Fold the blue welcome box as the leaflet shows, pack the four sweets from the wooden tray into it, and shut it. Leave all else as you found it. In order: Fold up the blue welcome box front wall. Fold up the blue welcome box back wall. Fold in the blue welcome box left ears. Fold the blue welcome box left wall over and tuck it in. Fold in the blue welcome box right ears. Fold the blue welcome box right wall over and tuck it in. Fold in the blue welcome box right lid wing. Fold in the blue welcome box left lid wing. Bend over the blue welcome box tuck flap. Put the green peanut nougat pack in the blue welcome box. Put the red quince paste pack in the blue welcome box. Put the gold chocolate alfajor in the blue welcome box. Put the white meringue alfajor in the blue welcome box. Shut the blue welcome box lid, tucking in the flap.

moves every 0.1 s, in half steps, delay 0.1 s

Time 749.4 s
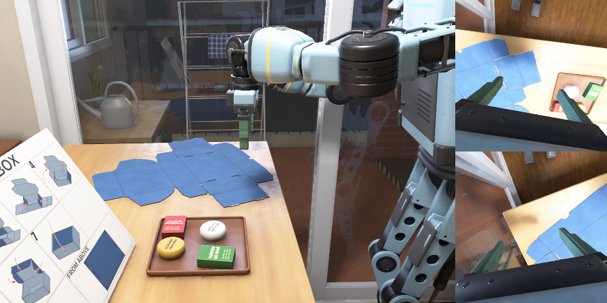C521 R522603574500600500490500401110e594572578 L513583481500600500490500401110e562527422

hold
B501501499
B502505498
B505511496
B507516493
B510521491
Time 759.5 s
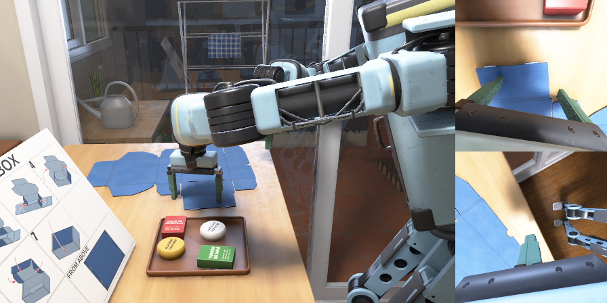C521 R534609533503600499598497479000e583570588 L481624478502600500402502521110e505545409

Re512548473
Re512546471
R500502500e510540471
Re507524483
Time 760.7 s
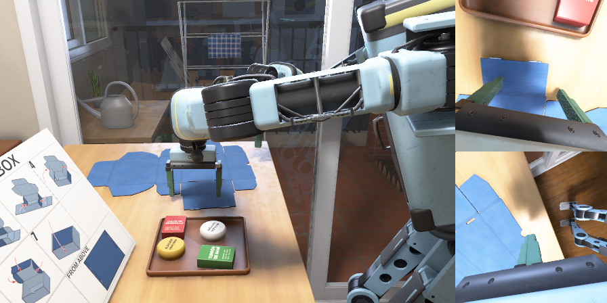C521 R520609541493600501598507483000e582569589 L481618479500600500400500492110e504541409

R385500571502490526500 L507490560502428502500
R385502573502490526500e483496491 L508498572502424500500
R385502571502490528500e481500487 L506498574500422500500
R387502571504490528500 L508498576500422502500
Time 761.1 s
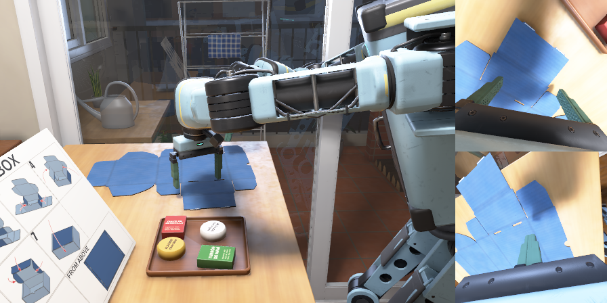C521 R495609556474597500596525490000e578567587 L482616492499600500420500440110e507543423

R387500571504490528500 L508498574502422502500
R387500569504490528500 L505500566502430502500
R389506567504490526500 L504504554500440502500
R404518554502494520500 L503510538500460502500
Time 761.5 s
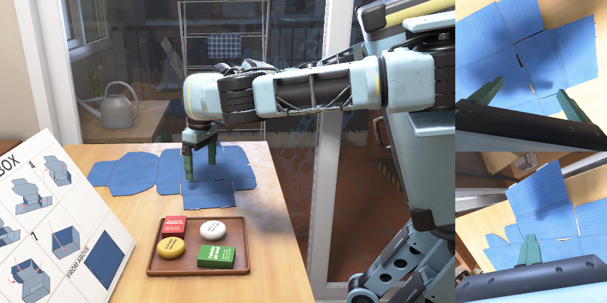C521 R471610571456590500590544498000e569565582 L483615507498600500463499407110e512545439

R419530538501496512500 L502516524502476500500
R444544522502498506500 L501514510502488500500
R469554510 L500508504
R488552503
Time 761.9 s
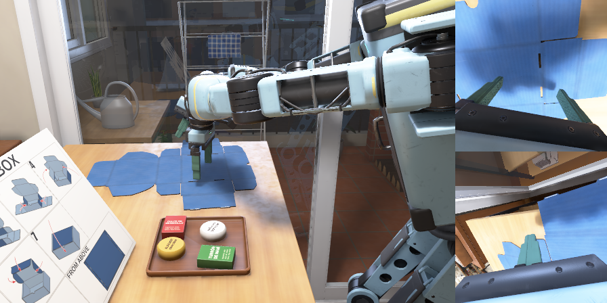C521 R455617579449586499586551501000e559563572 L484618512498600500479500402110e515546443

R498538500 L500500500
R500520500
R500508500
hold
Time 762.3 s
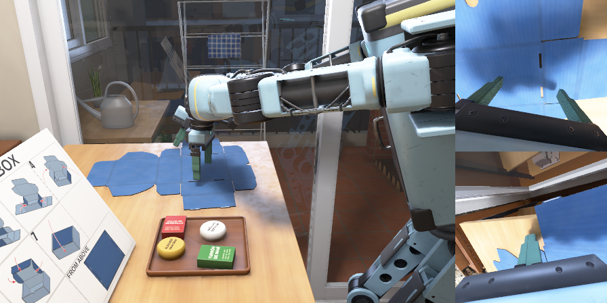C521 R455622579449586499586551501000e558564569 L484618512498600500479500402110e515546443

hold
hold
hold
R510508499500500498500
R520506500500500496500
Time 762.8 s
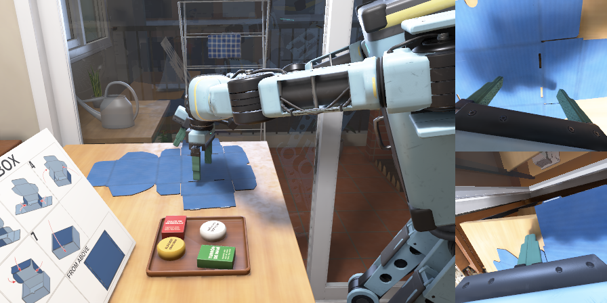C521 R455622579449586499586551501000e559565570 L484618512498600500479500402110e515546443

R530506504499502492500
R537506505499504490500
R541506507499508490500
R543506509499510490500
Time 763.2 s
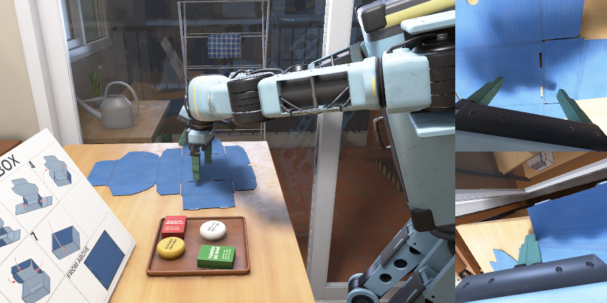C521 R462622580453588501588547498000e564566575 L484618512498600500479500402110e515546443

R545506513499510488500
R549508512499512486500
R551506512499512484500
R553506512499512484500
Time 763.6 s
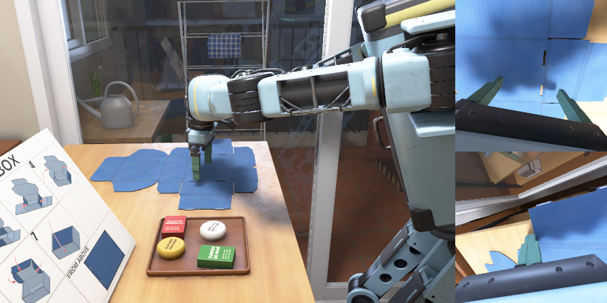C521 R471623582461592504592539490000e569567580 L483618512498600500479500402110e515546443

R549506510499510486500
R545506509497510488500
R539506509497508490500
R531506508499506492500
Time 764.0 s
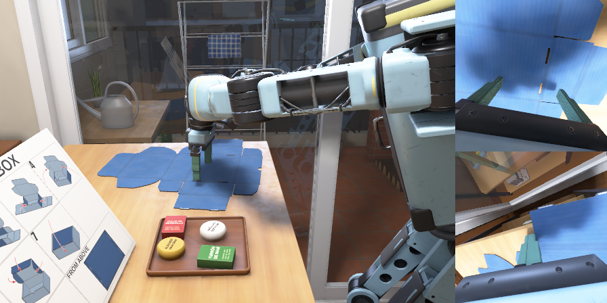C521 R480623584469595505593532483000e574568584 L483618512498600500479500402110e515546443

R518506505500504494500
hold
hold
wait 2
Re499518486
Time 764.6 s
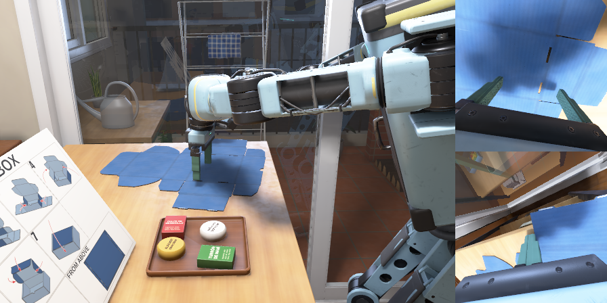C521 R482623585471595506594530482000e575568585 L483618512498600500479500402110e515546443

Re498528478
R502506500500500498500e498528478
R502506500e496526478
Re499518484
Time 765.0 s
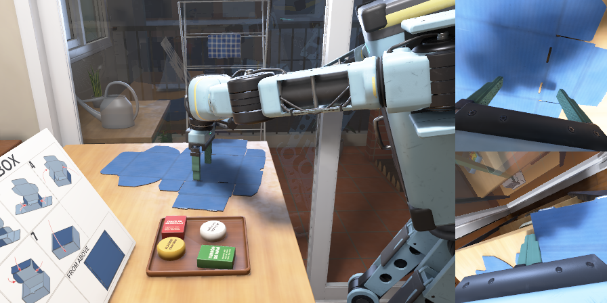C521 R483623585471596506594530482000e575573580 L484618512498600500479500402110e515546443

hold
hold
R502502500500500498500 L502502500500498500500
R500482500500500494500 L506502494500492498500
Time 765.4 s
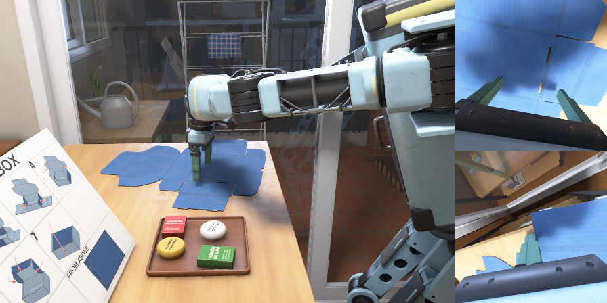C521 R483623585471596506594530482000e575574580 L484618512498600500479500402110e515546443

R500458496497500492500 L509504487500486496500e491496485
R510446479497500492500 L505502490
R531458461499498490500 L502500496500496498500
R556476440497498488500
